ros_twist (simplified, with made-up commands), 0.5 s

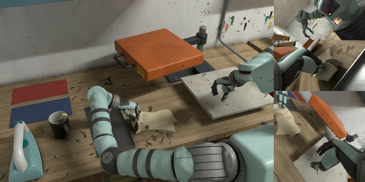R 417 -30 153, 0 -1 -100, 98 17 0, 32, tips 13 17 105, 18 61 105, 3 62 105. L 502 311 55, -6 -33 -94, 15 93 -34, 0, tips 14 -31 106, 17 -44 106, 3 -42 107. Camera -271 556 832, 75 -24 -61, -32 -95 -1

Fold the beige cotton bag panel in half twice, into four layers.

right_twist: {linear: {x: 0.000, y: 0.000, z: 0.000}, angular: {x: 0.00, y: 0.00, z: 0.00}}
right_gripper: {position: 0.032}
right_thumb: {thumb_x: 0.000, thumb_y: 0.000, thumb_z: 0.000}
right_index: {index_x: 0.000, index_y: 0.000, index_z: 0.000}
right_middle: {middle_x: 0.000, middle_y: 0.000, middle_z: 0.000}
left_twist: {linear: {x: 0.002, y: 0.015, z: -0.036}, angular: {x: -0.02, y: 0.00, z: -0.03}}
left_gripper: {position: 0.000}
left_thumb: {thumb_x: 0.000, thumb_y: 0.000, thumb_z: 0.000}
left_index: {index_x: 0.000, index_y: 0.000, index_z: 0.000}
left_middle: {middle_x: 0.000, middle_y: 0.000, middle_z: 0.000}
